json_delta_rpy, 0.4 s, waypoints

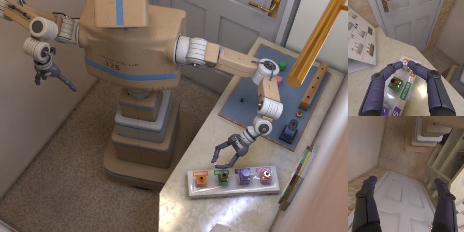R 286 -229 1208, -1 0 -100, 0 100 0, 126, tips 0 -74 146, 0 74 147. L 395 433 1018, 57 -62 -54, -73 -68 0, 8, tips 0 11 146, 0 -14 146. Base. Camera 1032 434 2571, -46 -12 -88, -21 98 -2

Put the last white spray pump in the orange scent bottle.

{"right": {"position": {"x": -5.5, "y": 2.3, "z": 2.1}, "rotation": {"roll": -0.1, "pitch": -0.2, "yaw": 0.1}, "index": {"index_x": 0.0, "index_y": -0.1, "index_z": 0.0}}, "left": {"position": {"x": -4.4, "y": 2.0, "z": 0.7}, "rotation": {"roll": -0.1, "pitch": -0.3, "yaw": 0.1}, "grip": 0.00, "thumb": {"thumb_x": 0.0, "thumb_y": -3.9, "thumb_z": -1.4}, "index": {"index_x": 0.0, "index_y": 5.7, "index_z": -2.1}}, "base": {"forward": 21.2, "left": -23.4, "turn_left": -3.5}}
